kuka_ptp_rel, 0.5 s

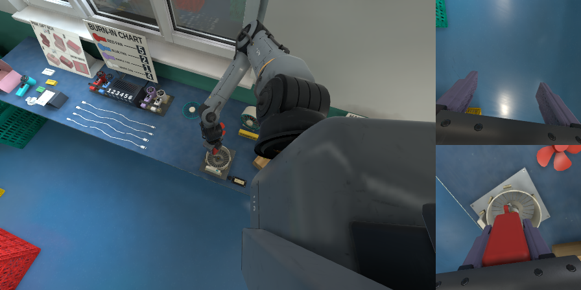R joints 14 75 -68 119 -46 -37 -26, 209 -357 195, 1 -1 -100, -63 -78 0, 46. L joints -6 55 -22 107 -63 -41 -107, 327 358 197, 13 -2 -99, -44 -90 -3, 94. Torso joints 647. Base. Head -86 69. Camera 164 -56 1014, 3 -36 -93, -100 -7 0

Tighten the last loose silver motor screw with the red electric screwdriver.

R: PTP_REL {A1 -0.05, A2 0.00, A3 -0.02, A4 -0.11, A5 0.11, A6 0.03, A7 -0.11}
R: GRIP(36.6)
